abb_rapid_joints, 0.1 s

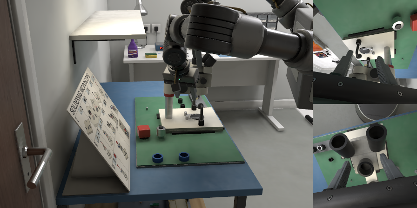R joints 132 2 -124 96 -56 48 -17, 478 -63 1051, -15 -5 -99, -33 94 0, 66. L joints 108 37 -106 111 -51 24 71, 487 124 975, -9 -50 -86, 98 -18 0, 52. Torso joints 678. Camera 304 1162 1360, 25 -89 -37, -96 -27 -1
T_ROB_R: MoveAbsJ [132.5,1.6,-124.1,96.1,-56.5,47.5,-17.4], vmax, fine, tool0;
T_ROB_R: g_MoveTo 65.6;
T_ROB_L: MoveAbsJ [108.2,37.2,-106.4,110.8,-50.9,23.9,71.2], vmax, fine, tool0;
T_ROB_L: g_MoveTo 51.6;
Set_torso [678.3];

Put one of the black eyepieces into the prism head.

T_ROB_R: MoveAbsJ [135.6,0.5,-124.7,92.4,-58.2,52.6,-20.7], vmax, fine, tool0;
T_ROB_L: MoveAbsJ [108.2,37.2,-106.5,110.7,-50.9,24.0,71.1], vmax, fine, tool0;
